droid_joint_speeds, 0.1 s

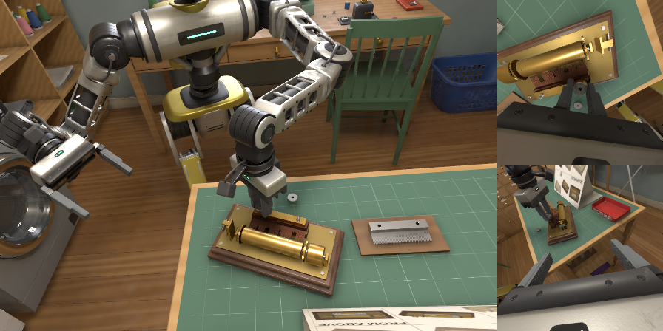R joints -5 38 34 127 -94 83 -30, 396 -303 978, 63 59 -50, 69 -73 0, 110. L joints 81 4 -78 66 -103 96 -11, 503 -19 896, 0 0 -100, -95 -31 0, 25. Torso joints 368. Base. Camera 891 -141 1413, -69 19 -70, 35 93 -10

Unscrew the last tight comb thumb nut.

[0.00, 0.00, 0.00, 0.00, 0.00, 0.00, 0.00, 0.00, -0.07, 0.00, 0.12, 0.00, -0.08, 0.05, 2.24, 0.88, 0.000, 0.000, 0.000, 0.00]
